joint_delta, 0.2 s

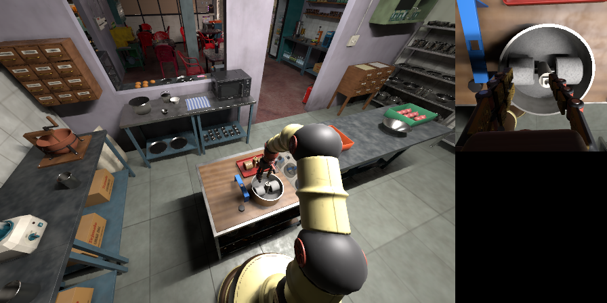R joints 6 20 35 85 0 40 -25, 612 -62 200, 0 0 -100, 33 -94 0, 57. Torso joints 354. Base. Camera 58 187 1026, 69 -2 -72, -3 -100 0

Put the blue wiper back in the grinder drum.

R449518497484500502556501 B500500500
